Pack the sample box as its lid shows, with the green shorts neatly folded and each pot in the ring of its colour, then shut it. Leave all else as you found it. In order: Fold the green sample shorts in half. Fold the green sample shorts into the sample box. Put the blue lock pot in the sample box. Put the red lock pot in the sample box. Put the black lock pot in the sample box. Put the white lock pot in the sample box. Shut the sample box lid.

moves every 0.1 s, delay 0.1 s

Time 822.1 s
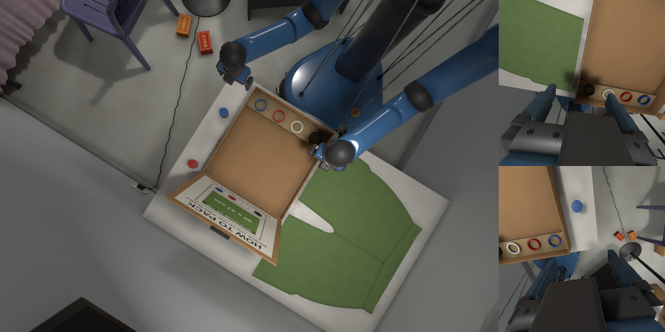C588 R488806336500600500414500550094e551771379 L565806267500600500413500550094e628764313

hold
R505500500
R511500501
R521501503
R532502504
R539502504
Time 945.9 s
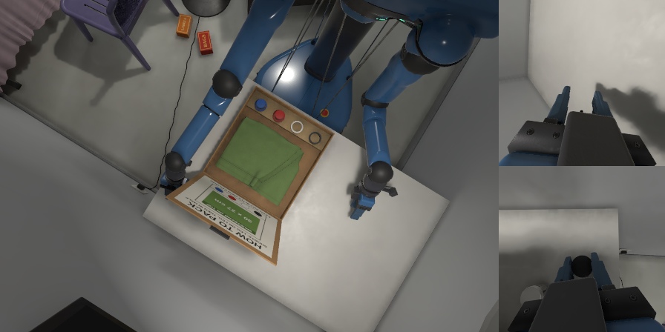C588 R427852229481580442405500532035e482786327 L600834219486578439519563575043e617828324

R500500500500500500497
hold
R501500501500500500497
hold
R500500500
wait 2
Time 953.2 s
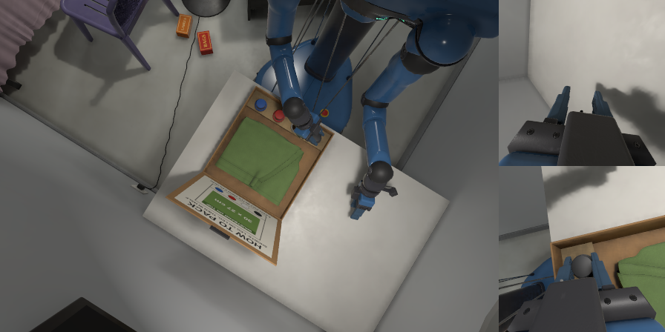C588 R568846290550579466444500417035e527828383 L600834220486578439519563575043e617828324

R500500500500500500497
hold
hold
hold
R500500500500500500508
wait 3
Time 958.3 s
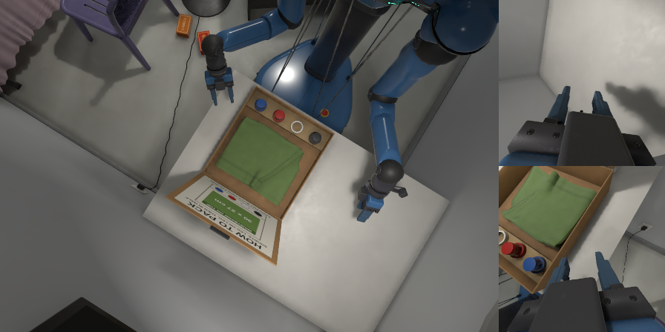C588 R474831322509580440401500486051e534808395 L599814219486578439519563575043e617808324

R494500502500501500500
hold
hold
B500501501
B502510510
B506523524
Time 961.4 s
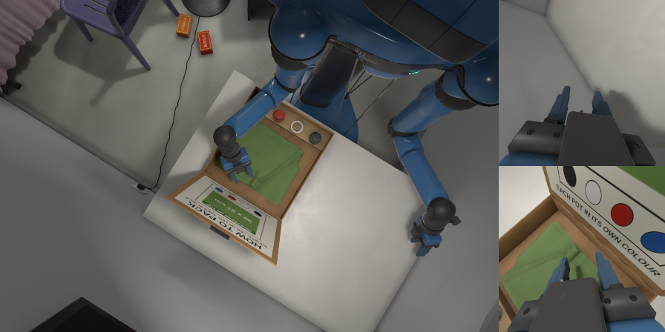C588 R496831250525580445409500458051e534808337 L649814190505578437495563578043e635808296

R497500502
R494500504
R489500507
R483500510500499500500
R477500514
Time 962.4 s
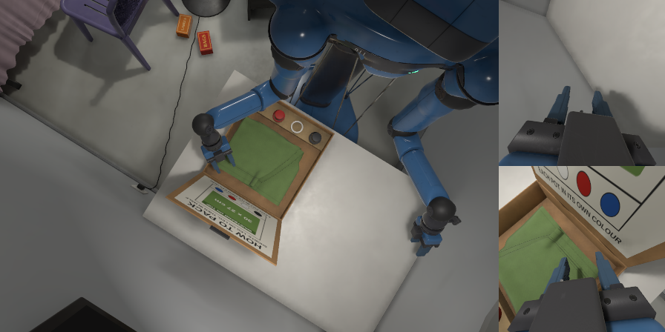C588 R475832262527579445410500456051e526809330 L649814191505578437495563578043e635808296

R469504517
R470504516501498501500
R468505512501495501500
R465507507500492500500
R461509499500490500500
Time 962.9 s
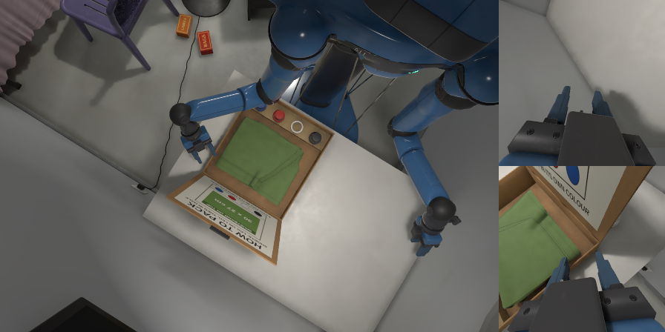C588 R460834270529579447412500452051e515808327 L649814191505578437495563577043e635808296

R460510491501489500500
R466509485501489501500
R475508481500489501500
R483507479500489501500
R488505478500488501500
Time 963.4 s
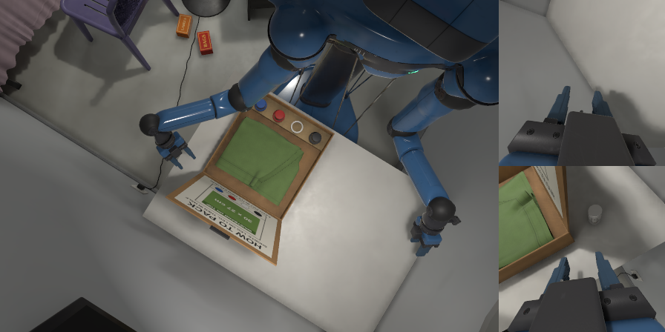C588 R440840263541579455426500433051e489799316 L649814191505578437495563578043e635808296

R491505477500487501500
R493505477500486500500
R495504478500486500500
R496503479500487501500
R499504480500487501500
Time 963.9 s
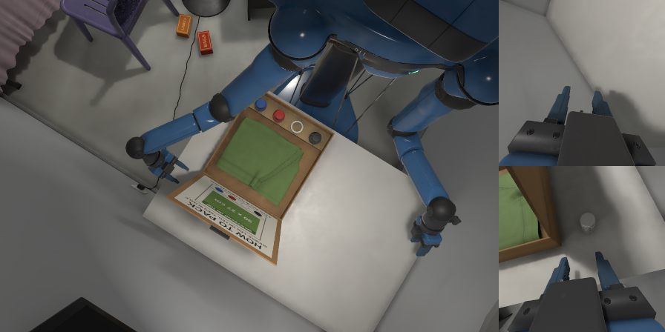C588 R436842250551579467445500416051e476788304 L649814191505578437495563578043e635808296

R503504481500488500500
R510503481500490500500
R516503482500492501500
R518502483500495501500
R517502486500496500500
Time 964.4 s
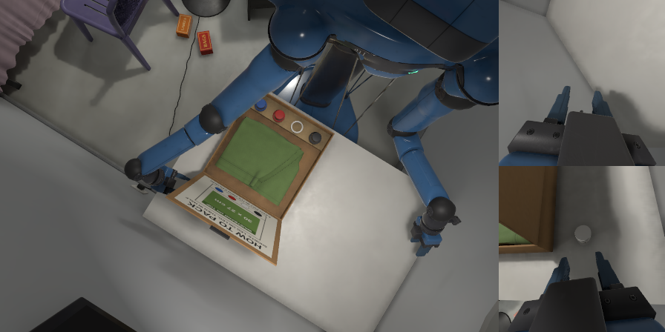C588 R441845240556580477463500407051e474782295 L649814191505578437495563578043e635808296

R512501490
R507500494500499500500
R503500498500499500500
hold
hold
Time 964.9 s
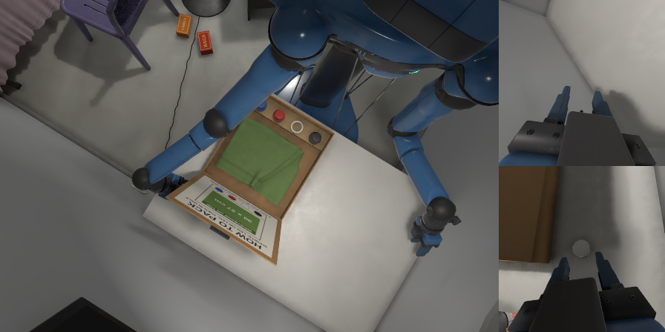C588 R446845236557580480466500406051e476783294 L649814191505578437495563578043e635808296

R504501498
R507503497
R510506496
R512508495
R512509495
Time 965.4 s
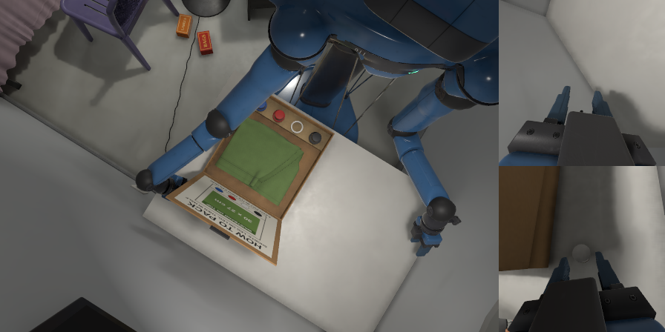C588 R450848234557580480466500406051e479785294 L649814191505578437495563578043e635808296

R511509496
R509509497
R507507498
R504504499
hold
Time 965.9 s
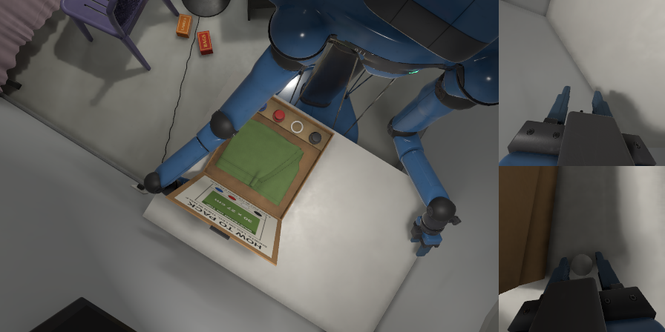C588 R454852233557580480466500406051e481786294 L649814191505578437495563578043e635808296

hold
hold
R500499500500500500497
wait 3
R500500500500500500497
R500500500500500500497
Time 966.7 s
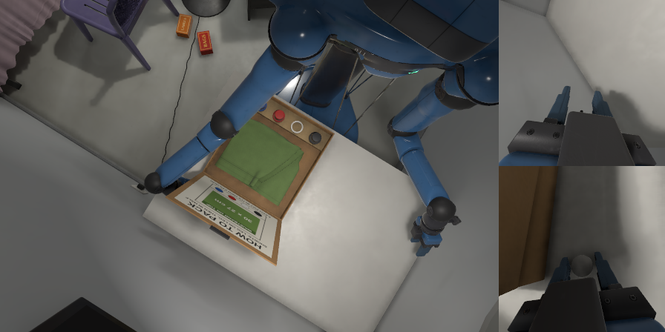C588 R454852233557580480466500406047e481786294 L649814191505578437495563578043e635808296

hold
R500499500500500500497
hold
R500500500500500500497
hold
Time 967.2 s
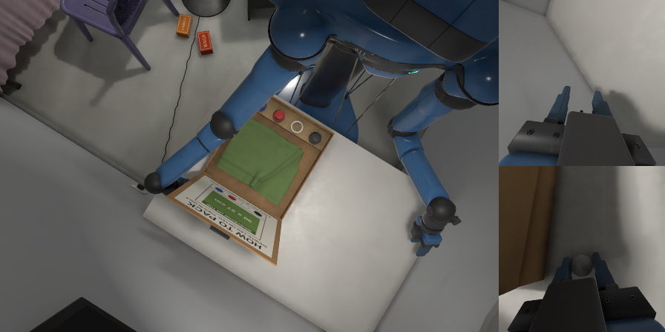C588 R454852233557580480466500406039e481786293 L649814191505578437495563578043e635808296

R500500501500500500497
hold
R500500500500500500497
hold
R500499500500500500497
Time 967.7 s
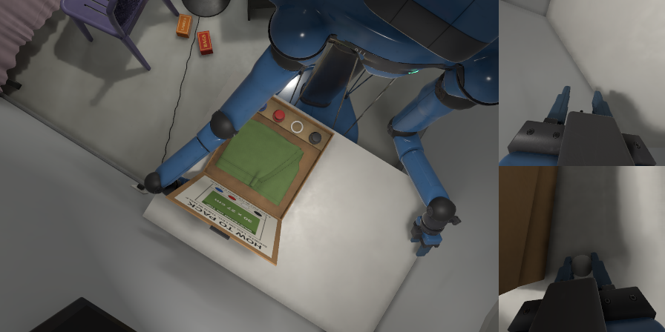C588 R454852233557580480466500406035e481786293 L649814191505578437495563578043e635808296

R500499500500500500497
R500500500500500500497
hold
R500500500500500500497
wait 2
R498498501
R496496502
R492492504
R489490506500501500500
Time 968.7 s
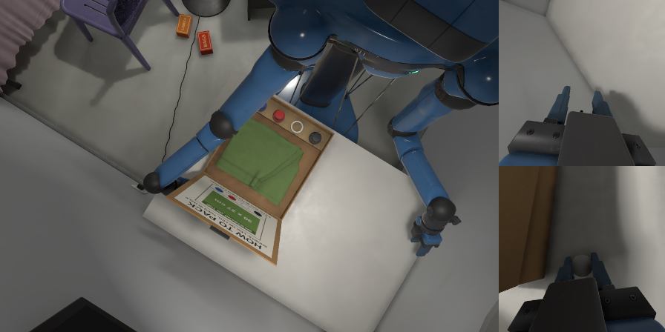C588 R453851233557580480466500406035e480786294 L649814191505578437495563578043e635808296

R484489510500503500500
R479489514500504500500
R473489520499506500500
R472490525500509500500
R479491524500510500500
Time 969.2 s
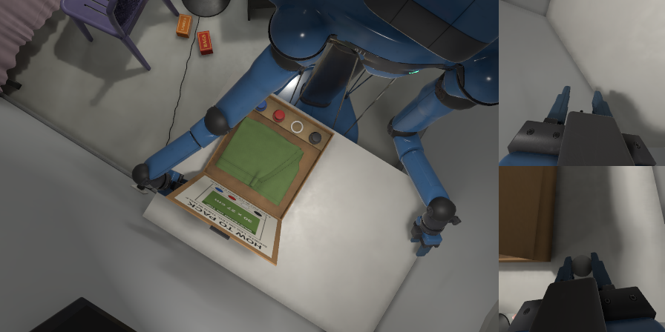C588 R441845241555580475459499409035e475785299 L649814191505578437495563578043e635808296

R488492520500511500500
R495493519500512500500
R500493520500513500500
R504494521500513499500
R505494522500513499500
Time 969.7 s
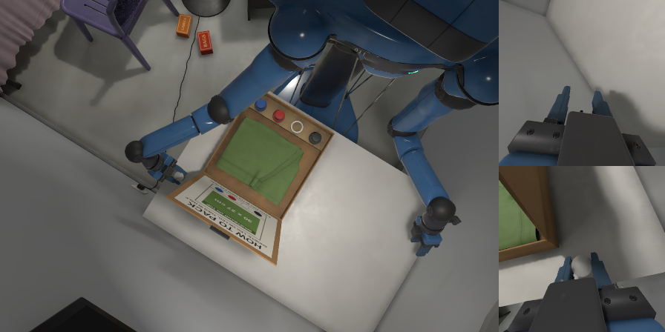C588 R437841252548580463439500421035e482793310 L649814191505578437495563578043e635808296

R507494522500513500500
R510493523500513500500
R513492522500512500500
R516490520500511499500
R524488519500510499500
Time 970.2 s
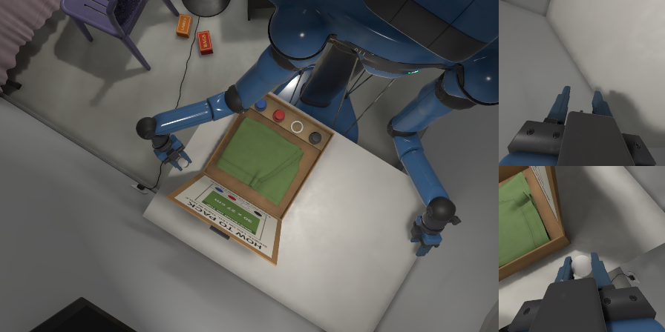C588 R442837265537580452421499438035e496802320 L649814191505578437495563578043e635808296

R532486516500510500500
R536487511500510500500
R537489506500509499500
R535492500
R533496496500500500500
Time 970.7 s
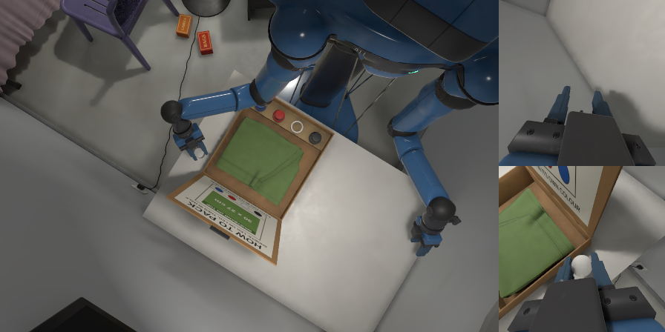C588 R460830271528580446411500454035e517808327 L649814191505578437495563577043e635808296

R532498492500497500500
R534498490500496499500
R535498488500497499500
R536499486499497500500
R533499486499497500500
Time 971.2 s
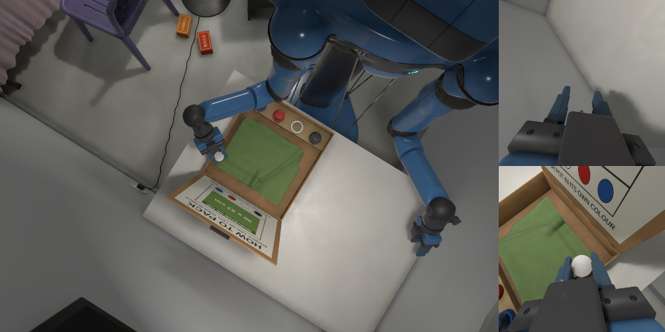C588 R478829266530580448414500450035e529809332 L649814191505578437495563578043e635808296

R529499487500497500500
R524499488
R518499490
R513500493500499499500
R508500496
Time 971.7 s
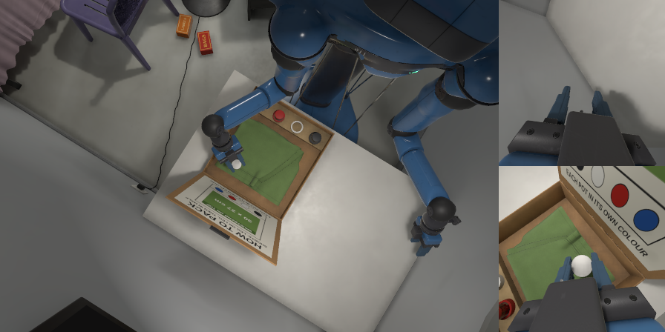C588 R492829260532580449415500447035e533808335 L649814191505578437495563578043e635808296

R503500498499499500500
hold
hold
hold
B494503495
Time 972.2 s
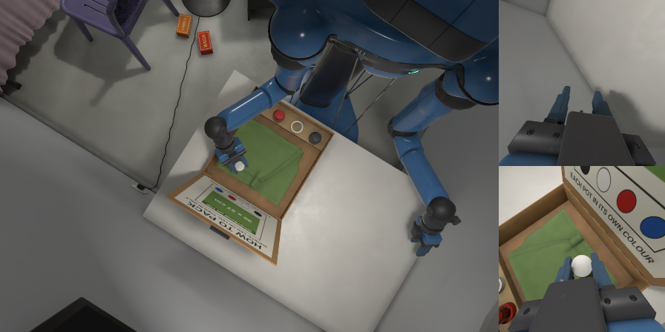C588 R493829259533579449416500446035e534808336 L649814191505578437495563578043e635808296

B485508487
B474513477
R503497504 B464518469
B456522463
B452525459
